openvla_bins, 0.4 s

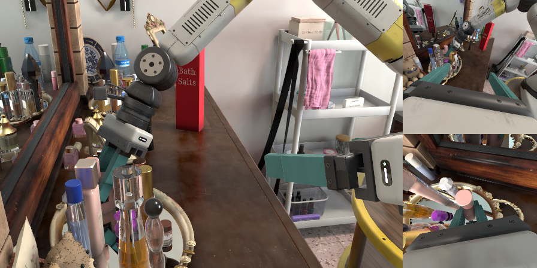R -201 109 723, -44 90 -2, -65 -30 69, 25. L 132 25 408, -39 3 92, 91 -13 39, 110. Camera 1305, 1 -92 -40

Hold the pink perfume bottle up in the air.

129 111 122 128 128 128 0 120 120 145 121 136 131 162
